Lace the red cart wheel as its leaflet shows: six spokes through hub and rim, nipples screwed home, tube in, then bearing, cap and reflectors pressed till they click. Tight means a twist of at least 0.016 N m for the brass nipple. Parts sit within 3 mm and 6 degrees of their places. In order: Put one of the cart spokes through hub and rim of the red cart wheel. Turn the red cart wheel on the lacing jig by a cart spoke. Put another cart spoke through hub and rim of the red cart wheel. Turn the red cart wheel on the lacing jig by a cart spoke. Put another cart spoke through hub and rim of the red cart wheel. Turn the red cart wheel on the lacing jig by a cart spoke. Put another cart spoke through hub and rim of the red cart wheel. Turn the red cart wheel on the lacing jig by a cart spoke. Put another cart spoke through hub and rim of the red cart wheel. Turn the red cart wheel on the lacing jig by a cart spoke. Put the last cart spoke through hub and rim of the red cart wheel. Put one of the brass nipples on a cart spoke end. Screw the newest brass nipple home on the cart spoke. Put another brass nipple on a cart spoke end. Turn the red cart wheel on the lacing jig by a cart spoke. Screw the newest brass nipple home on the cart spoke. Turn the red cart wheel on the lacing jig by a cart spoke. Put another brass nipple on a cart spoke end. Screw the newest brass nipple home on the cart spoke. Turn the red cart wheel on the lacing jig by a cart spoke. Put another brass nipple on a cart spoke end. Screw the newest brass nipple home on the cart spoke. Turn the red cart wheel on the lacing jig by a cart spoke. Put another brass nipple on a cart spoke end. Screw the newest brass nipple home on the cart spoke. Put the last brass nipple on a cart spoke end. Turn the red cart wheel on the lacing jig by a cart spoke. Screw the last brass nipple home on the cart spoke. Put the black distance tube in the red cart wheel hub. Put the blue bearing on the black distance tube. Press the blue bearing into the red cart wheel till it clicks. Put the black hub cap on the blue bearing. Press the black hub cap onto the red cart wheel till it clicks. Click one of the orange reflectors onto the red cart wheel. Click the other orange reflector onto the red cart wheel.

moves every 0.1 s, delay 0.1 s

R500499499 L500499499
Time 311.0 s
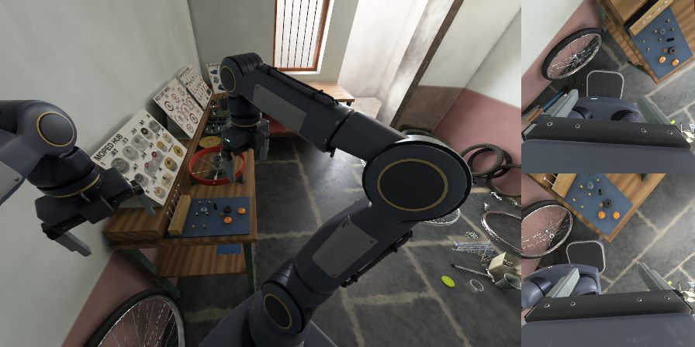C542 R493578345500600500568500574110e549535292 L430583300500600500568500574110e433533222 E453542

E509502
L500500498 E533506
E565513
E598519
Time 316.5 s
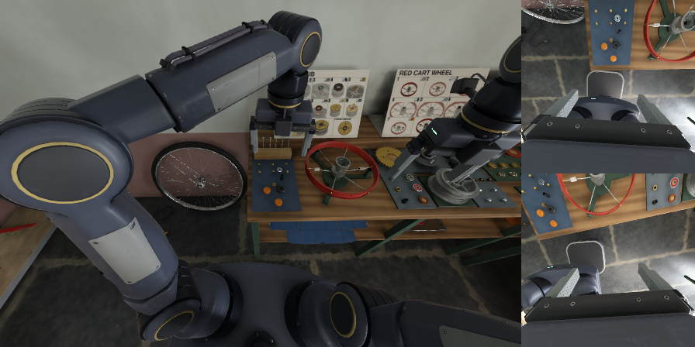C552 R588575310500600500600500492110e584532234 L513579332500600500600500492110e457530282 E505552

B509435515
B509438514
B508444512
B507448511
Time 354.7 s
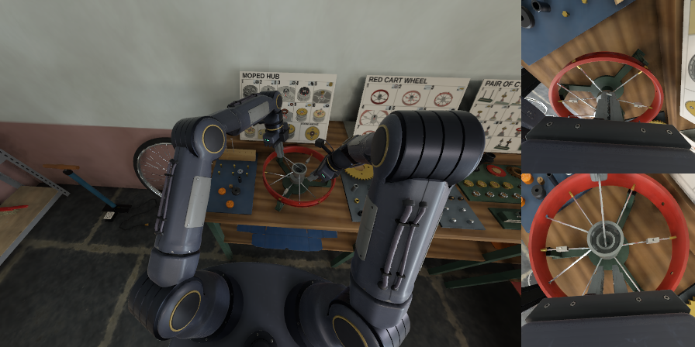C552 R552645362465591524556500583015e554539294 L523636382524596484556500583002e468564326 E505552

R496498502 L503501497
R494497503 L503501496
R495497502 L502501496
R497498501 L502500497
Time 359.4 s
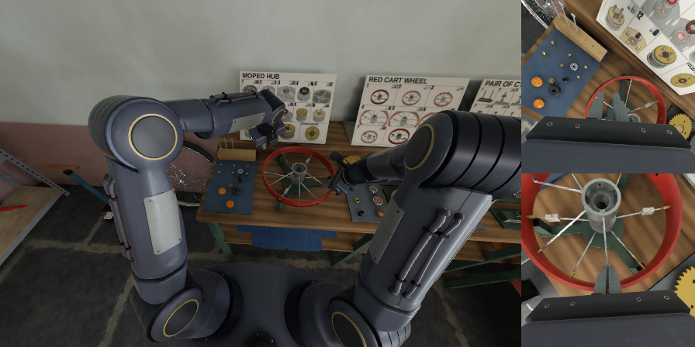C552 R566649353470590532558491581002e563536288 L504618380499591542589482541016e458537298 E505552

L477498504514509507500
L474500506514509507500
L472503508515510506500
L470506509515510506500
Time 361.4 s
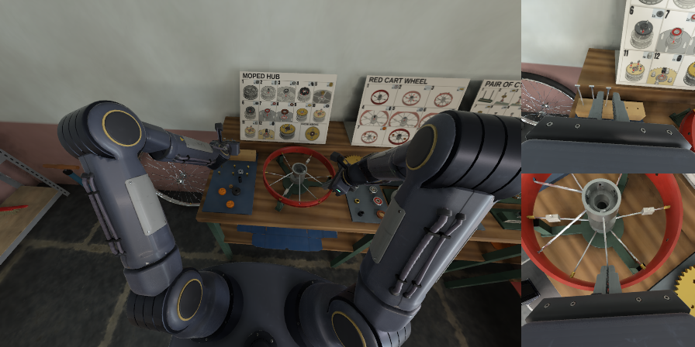C552 R566649353470590532558491581002e563536288 L468636404507550586600500492016e436547310 E505552

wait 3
L501499498
hold
L501498499
hold
L501499499
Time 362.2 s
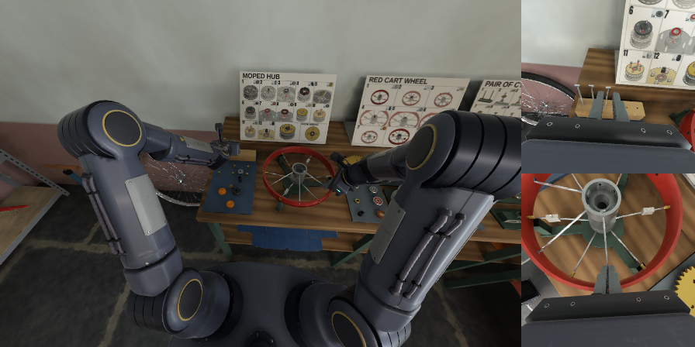C552 R566649353470590532558491581002e563536288 L468636404507550586600500492016e436547310 E505552

R503500498502501498500
R503500499507502495500
R503500499510503492500
R503499499511503491500
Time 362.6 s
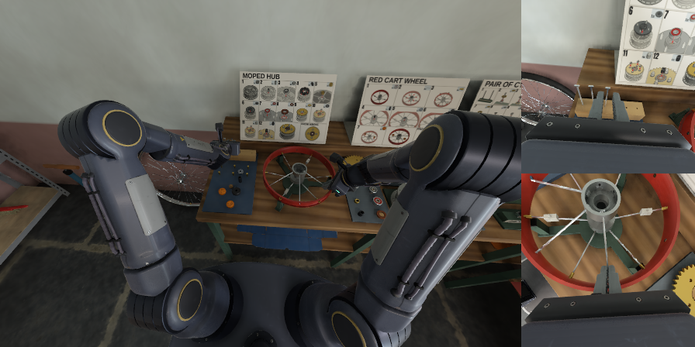C552 R566649354475589539559483579002e565535285 L469636404507550586600500492016e436547310 E505552

R503500498510503492500
R502500498507502495500
R502500498505502496500
R502501498503501497500
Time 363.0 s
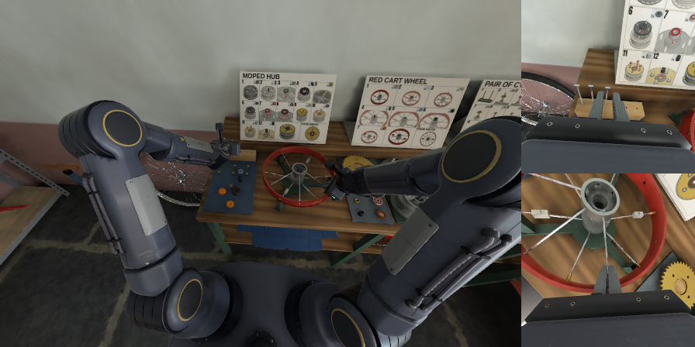C552 R566649354485585551560467573002e572534280 L469636404507550586600500492016e436547310 E505552

R501504497503501498500
R501503497503501498500e536510494
R502499497503501497500e535510490
R503497497502501497500e523507492
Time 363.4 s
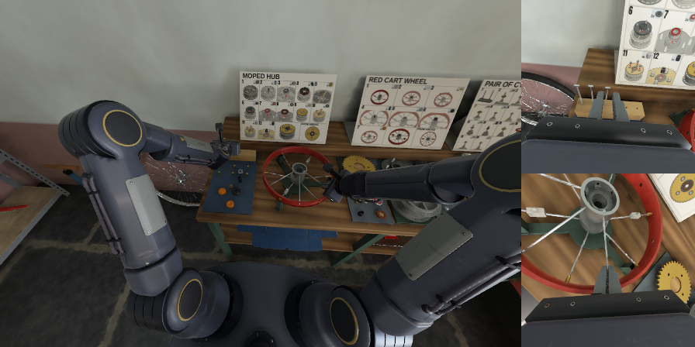C552 R566649354488582555560461570002e585537277 L469636404507550586600500492016e436547310 E505552

hold
hold
hold
R500503498499499502500e485496507 L500499499
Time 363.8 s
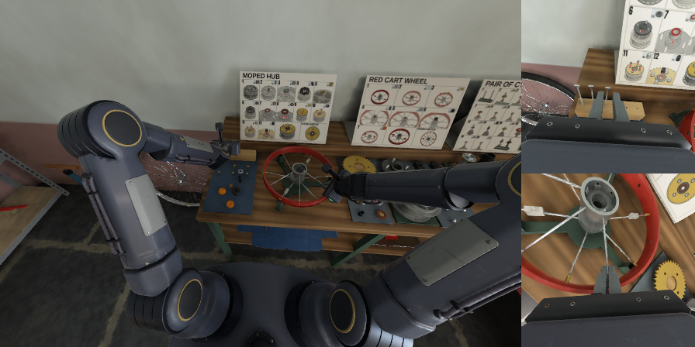C552 R566649354490582556559459570002e587538276 L469636404507550586600500492016e436547310 E505552

R500504498497499504500e468492512
R501501497495499503500e458490512
R502498498495499501500
R502499498495499501500
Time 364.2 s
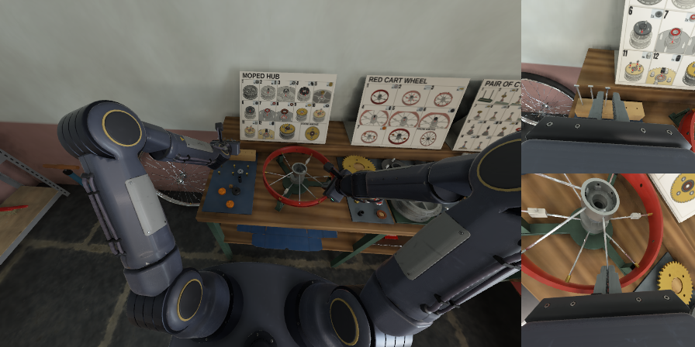C552 R566649354485584552560465572002e573534280 L469636404507550586600500493016e436547310 E505552

R502500498495499502500
R502501498493499504500
R501501498490498507500
R501501497487497509500
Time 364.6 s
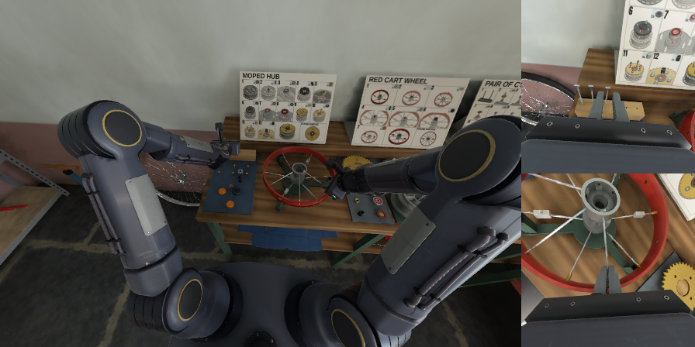C552 R566649354479587544559476577002e567534284 L469636404507550586600500493016e436547310 E505552

R501500497485496509500
R501500497485496509500
R501500497485496509500
R501500497486496509500
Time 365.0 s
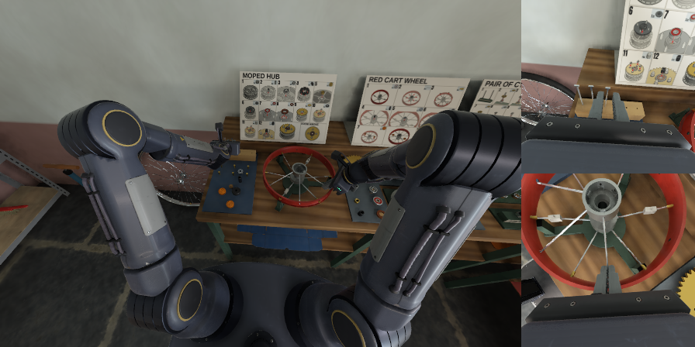C552 R566649353464590524556501583002e564539293 L469636404507550586600500492016e436547310 E505552

R501500497486496509500
R501499497489497507500
R502499497494499503500
hold
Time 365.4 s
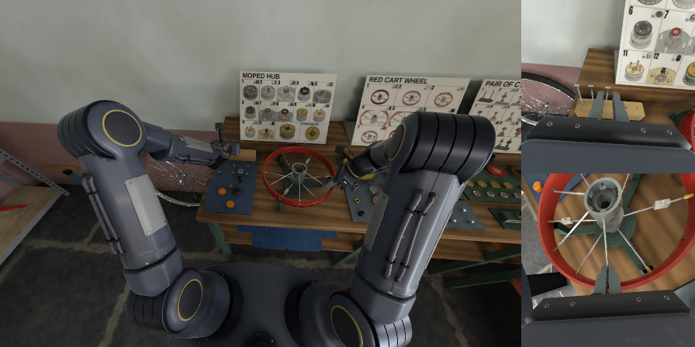C552 R565649352453588506551522583002e565544299 L468636404507550586600500492016e436547310 E505552

R502500498
hold
R502500498496498502500
R502500497491497505500e500514518
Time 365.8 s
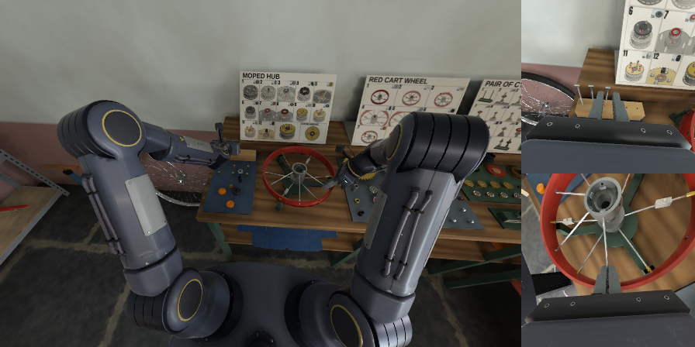C552 R566649353451587503550525583002e565544301 L469636404507550586600500492016e436547310 E505552

R501500497487496508500
R501500497486496509500
R500499498489497507500
R500499498494498504500
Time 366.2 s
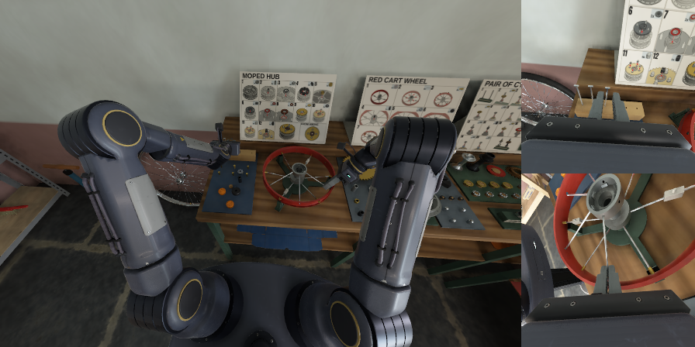C552 R566649352441579485541546579002e567552309 L468636404507550586600500492016e436547310 E505552

hold
R500500499
hold
R500500499503501497500
R500501499509502493500
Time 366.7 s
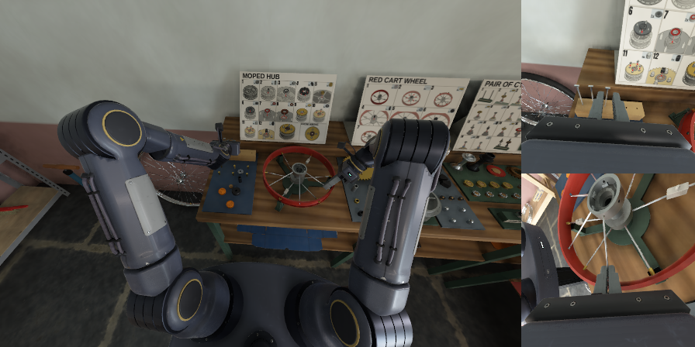C552 R566649352442580486542545579002e567552309 L468636404507550586600500492016e436547310 E505552

R500502499513504491500
R500501499514504490500
R501501500514503489500e490483480
R501501501514503489500
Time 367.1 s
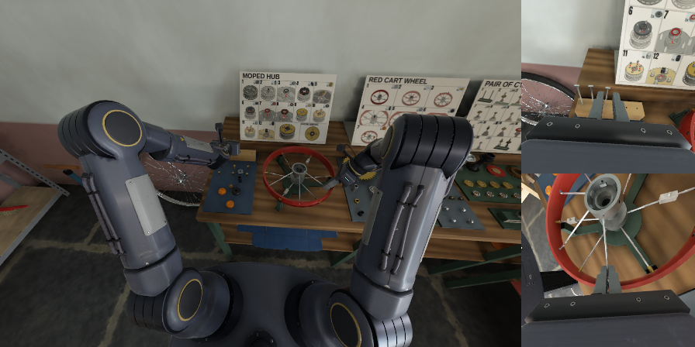C552 R566649352453588506551521583002e564544300 L468636404507550586600500492016e436547310 E505552

R501501500513504490500
R501500500513504490500
R501500500514504490500
R501500500514504490500
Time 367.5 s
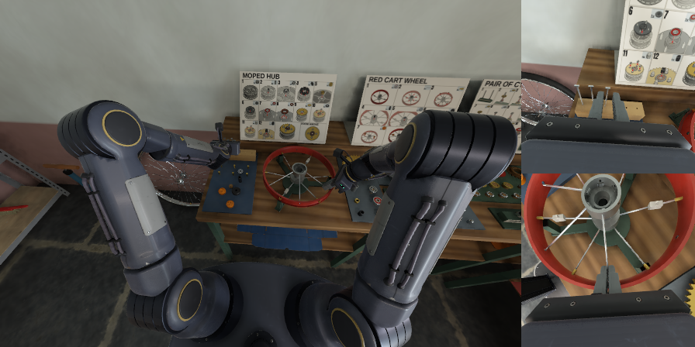C552 R566650353468590528558495582002e564537290 L468636404507550586600500492016e436547310 E505552

R501500500513504490500
R501500500514504491500
R501499500512503492500
R500499499507502495500
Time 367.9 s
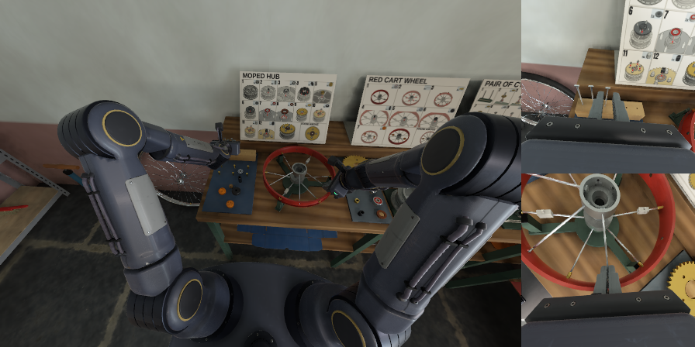C552 R567650354482586547560472575002e569534282 L468636404507550586600500492016e436547310 E505552

R500499499505501497500
R500500498504500497500
R499504498503500498500
R498504498503500498500
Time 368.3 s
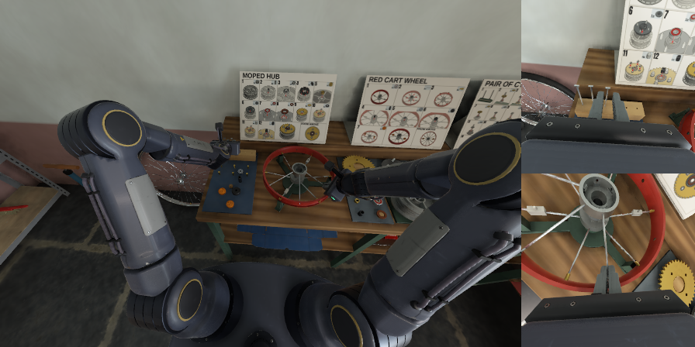C552 R567650354487584553560464572002e576535280 L469636404507550586600500492016e436547310 E505552

R500500498504501498500e544512490
R501501496504501496500e547516490
R502500497507502495500e542518493
R502499497509502494500
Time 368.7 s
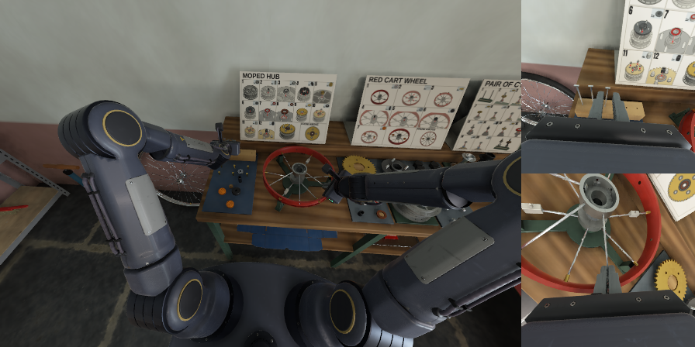C552 R567650353493581558559457568002e593540276 L469636404507550586600500492016e436547310 E505552

R502498498511502493500
R502498498512503492500e521517508
R501498498511503495500
R501499498506501498500
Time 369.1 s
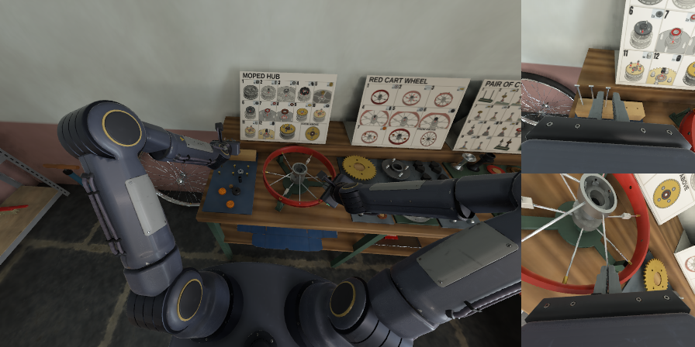C552 R567649353504570571556440556002e601546278 L468636404507550586600500492016e436547310 E505552

hold
hold
Re497498502
Re490494503
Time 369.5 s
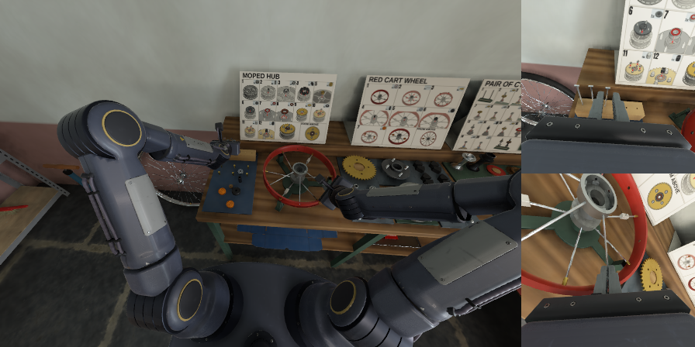C552 R567649353505569572556439556002e601546279 L468636404507550586600500492016e436547310 E505552

Re485491503
R501499498e483491502
Re483491502
Re483492502
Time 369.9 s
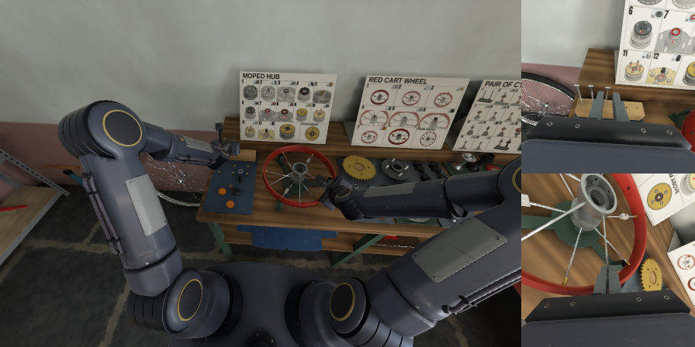C552 R567649354505569572556438555002e593542280 L469636404507550586600500492016e436547310 E505552

Re484493503
R501500498498499502500e487493499
R501500497493498505500e491492492
R502501497487496509500
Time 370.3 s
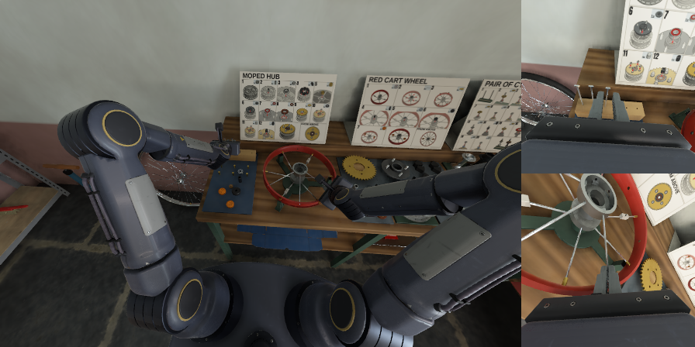C552 R567649353502573569557443559002e588539279 L469636404507550586600500493016e436547310 E505552

R502501496485495511500
R502501496485495511500
R502499496486495511500
R502498496488496509500
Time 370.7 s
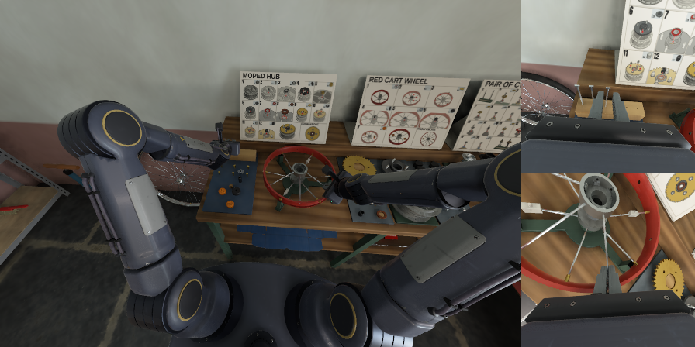C552 R567649353488584553560463571002e580535278 L469636404507550586600500493016e436547310 E505552

R503499496493498505500
hold
R503500497
hold
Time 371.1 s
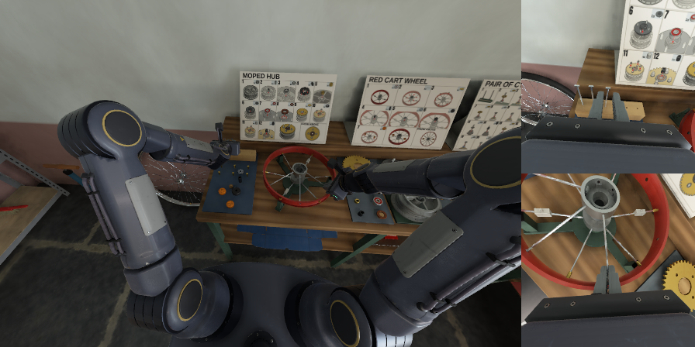C552 R567649353481587546560473575002e578535279 L469636404507550586600500492016e436547310 E505552

R500500495499502500500 L500501501
R495499489500509500500 L501504506
R490499484500516500500 L501507511
R488500482500518500500 L500508513
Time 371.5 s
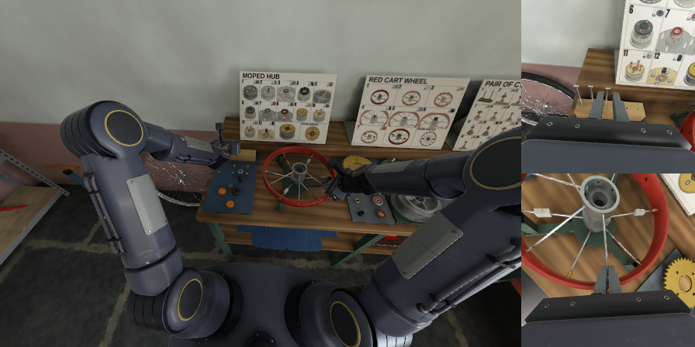C552 R564649350487586549569472567002e574533277 L469638407507550586600500492016e436549313 E505552

R487500482499517501500 L499506510
R486500483499518501500 L500503505
R485500484499518500500 L501500501501500500484
R484500485499518500500
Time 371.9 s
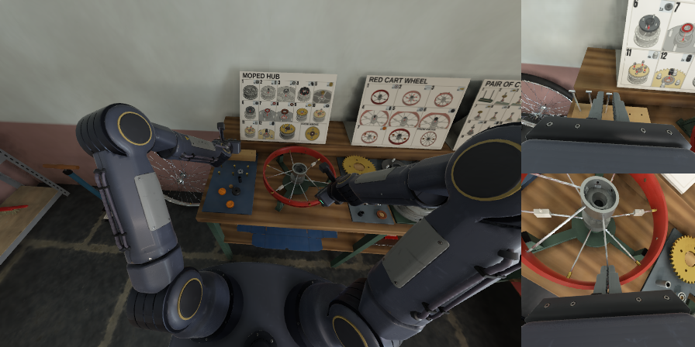C552 R559649345499586551582472549002e559530275 L469640410507550586600500493016e436552315 E505552

R484501486499518501500
R484501487498518501500
R483501487498518501500
R481501488499518500500e405528480
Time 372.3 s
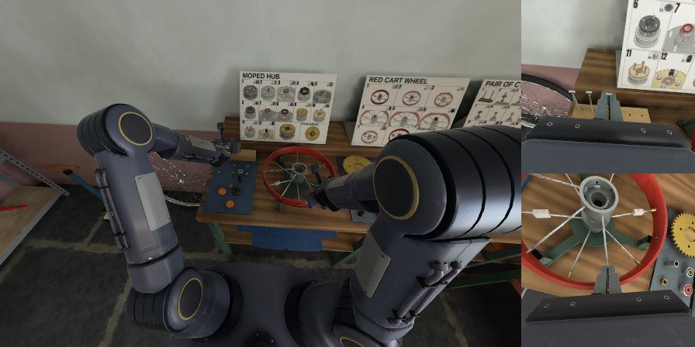C552 R553649341512586549592472526002e531533271 L468640410506550586600500493002e437552315 E505552

R480501490499519501500e402542475
R479501491499518502500e413552473
R481500493499518501500e429555474
R481500496499518501500e446553478
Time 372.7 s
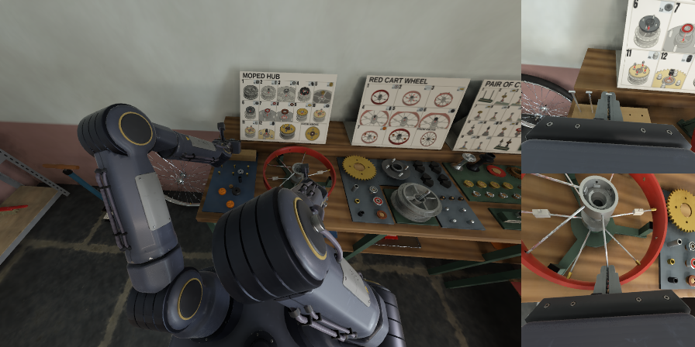C552 R544649339526586544596472498002e494552260 L469640410506550587600500493002e437552315 E505552

R483500497500516501500e462545484
R490500497500509501500
hold
hold
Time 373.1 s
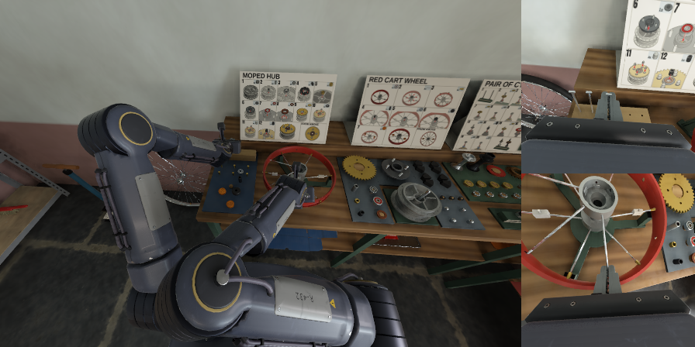C552 R540648340532586540595472485002e484564256 L469640410506550587600500493002e437552315 E505552

R499501497499501501514 L501489498
R499501497499501501513 L501478498
L501466499
R500498497 L501461499499500499500e512478477
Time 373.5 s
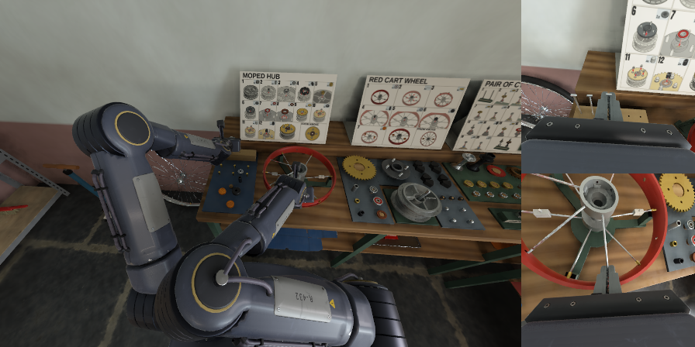C552 R540648340531586540595473484014e484564256 L469632410506550586600500493002e438547311 E505552

R500488498499498501500 L504466496496498498500
R501475500499495502500 L506476492494495498500
R503472503499493502500 L509482491493494497500
R504481504499493502500 L508487492493494497500e535489484
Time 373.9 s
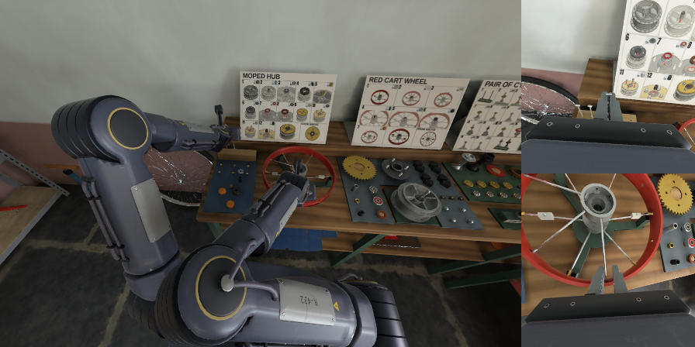C552 R540640340527587540596474490015e489558255 L471621408504556583600496498002e450538301 E505552

R505491504499493501500 L507492494494496498500e526494489
R504495504500493501500 L507493495496496497500e512497494
R504496504500493502500 L507493495496496497500e495498498
R504496504499493502500 L506494493494496497500
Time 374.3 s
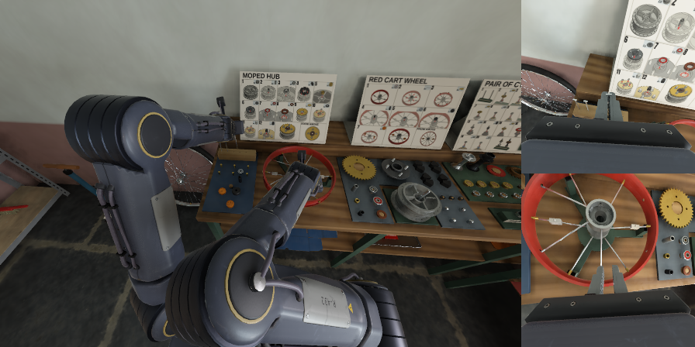C552 R542638342521588542597477501015e495550257 L474617406501562578600492505002e455536298 E505552

R506497506499489503500e525479513 L510495490491494496500
R509497509499485504500e538473517 L515495487488492495500
R511497510498483504500e548470520 L520496487486491494500
R511497510498482504500e550474520 L521499487485490493500
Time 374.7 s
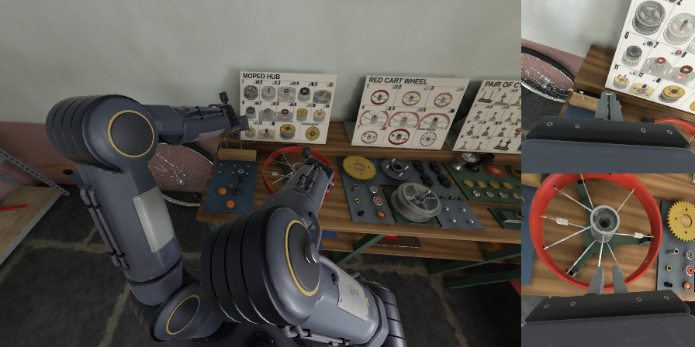C552 R545636346510590543597481518015e511540264 L479615402499572569598487515002e450537299 E505552

R510497510498482504500 L521502488486490493500
R510497510498482504500 L521504489487491493500
R510497510498482504500 L522506490486491493500
R510497510498482504500 L522508490486490494500
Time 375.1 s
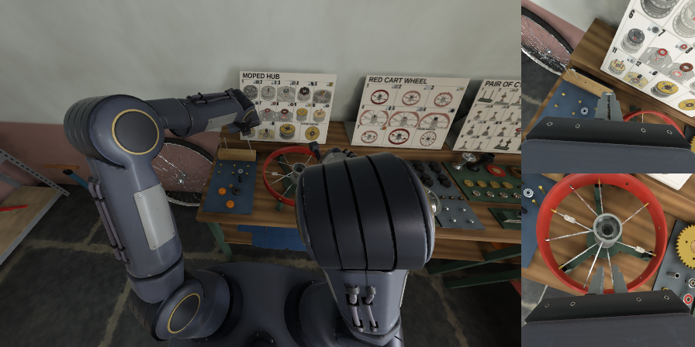C552 R549636350493591540589487544015e530533272 L488617398498585552593482532002e453540304 E505552

R510497510498482505500 L522509490486490494500
R510497510498482505500e530501521 L522508490486490493500
R509499510499482504500e524504522 L522508490486490493500
R508501510499482504500e520507524 L521509490487491493500
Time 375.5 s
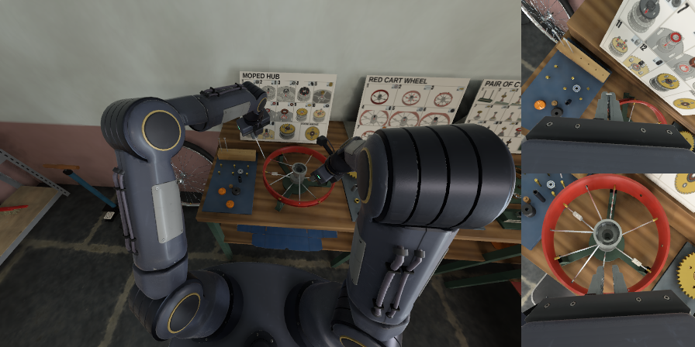C552 R553635356475591532572495569015e543533280 L498621393501595530584482552002e458545311 E505552

R505507511498484504500 L522509490486491493500
R501514511498487504500 L522508491486491494500
R495521510499492502500 L521508491487490494500
R492524508 L521508490487490493500
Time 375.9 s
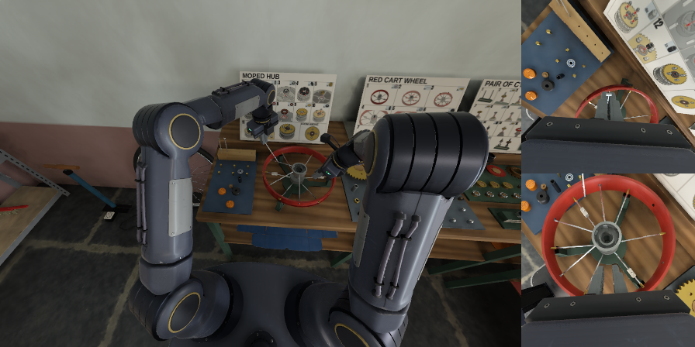C552 R555639360466591524558500582015e548538292 L507625390507599513575486565002e463552317 E505552

R493516504 L522509489486490493500
R497505500 L521510490486491493500
L519513490487491494500
L517516490488491494500
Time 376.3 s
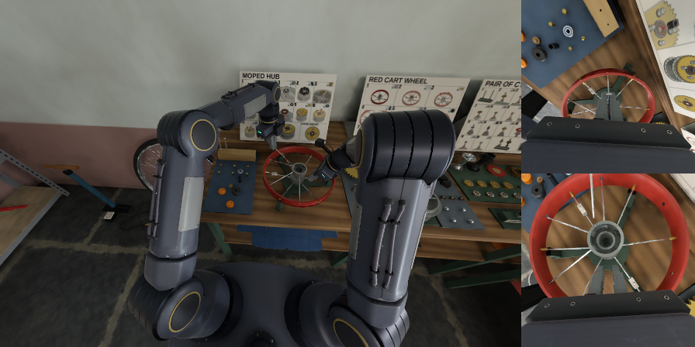C552 R552645362465591524557500582015e548540295 L516629386517598494564494577002e467560324 E505552

L515516490491494495500
L512514491494496497500
L508508494
L503502497499499499500
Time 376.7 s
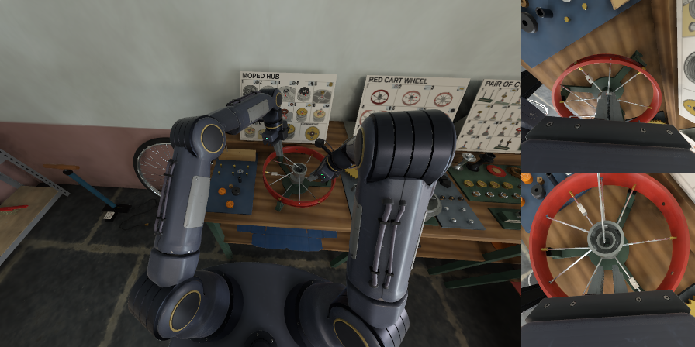C552 R552645362465591524557500582015e548540295 L522636382523596484557500582002e468564326 E505552

hold
R499499499500499500500
hold
hold
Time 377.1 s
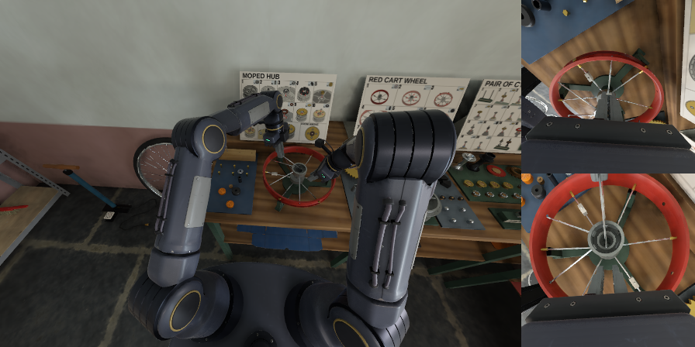C552 R552645362465591523556500583015e548540295 L523636382524596484556500583002e468564326 E505552

hold
L499499499
L498499499
hold
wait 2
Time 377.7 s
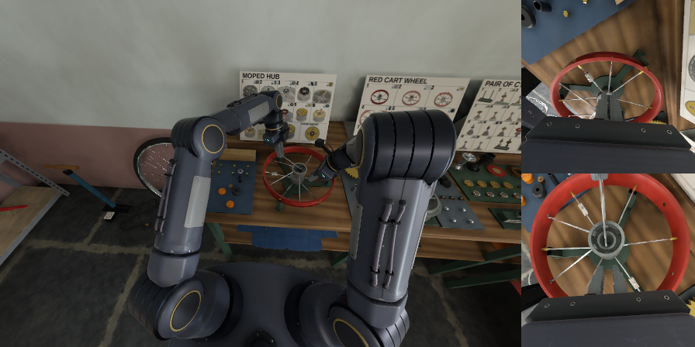C552 R552645362465591523556500583015e548540295 L522636382524596484556500583002e468564326 E505552

R498499501 L502501498
R497498503500501500500 L504503497
R496498504 L504503497
R496498503 L502501497
R496499501 L502500497
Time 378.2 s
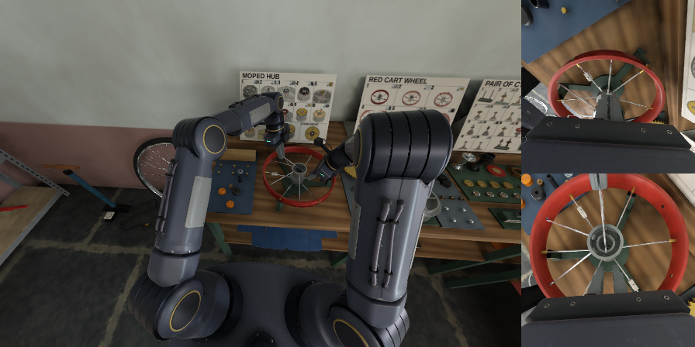C552 R551645364465591524557500582015e547540295 L524637381524596484556500583002e469564326 E505552

L503499497
R500499499 L503500497
L503501496
L504501496
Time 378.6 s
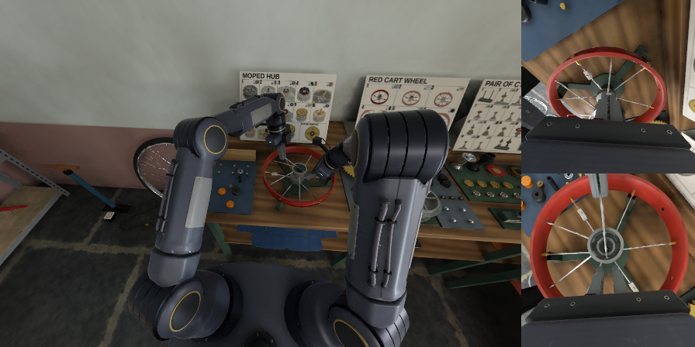C552 R551645364465591524557500582015e547540295 L525637381524596484556500583002e469564326 E505552

L504500496
hold
hold
hold
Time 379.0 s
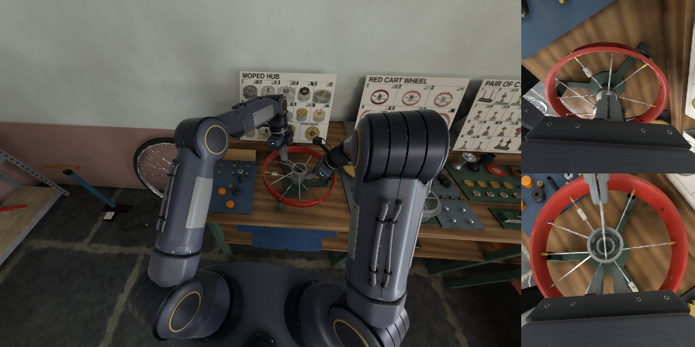C552 R551645364465591524557500582015e547540295 L527638380524596484556500583002e470564326 E505552

L506502495
L512505491499500499500
L516506488499501498500
L516506488499501498500
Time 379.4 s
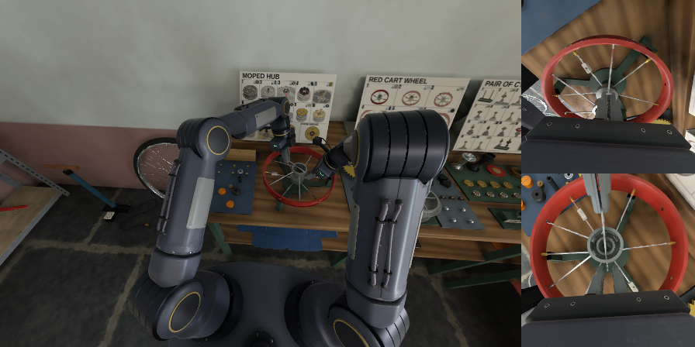C552 R551645364465591524557500582015e547540295 L532640376525595482557500582002e471564326 E505552

L512504490
L506502494
L502501497500500499500
hold
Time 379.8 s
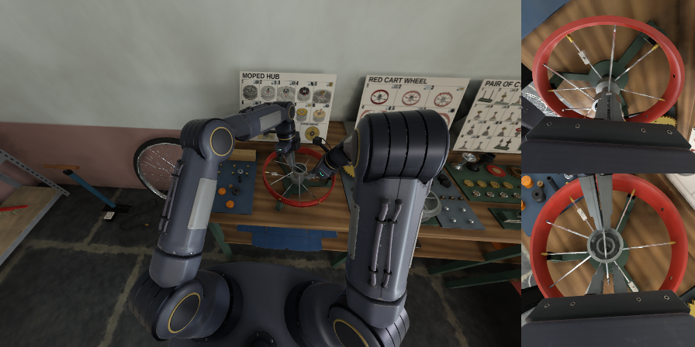C552 R551645364465591524557500582015e547540295 L535641374526595482557500582002e473564325 E505552

hold
hold
R500499499500500500485
hold
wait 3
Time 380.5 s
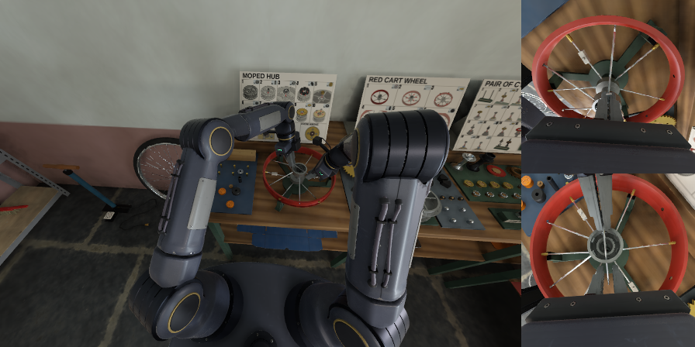C552 R551645364465591523557501582003e547540295 L535641374526595482557500582002e473564325 E505552

hold
L501500498500500500514
hold
hold
hold
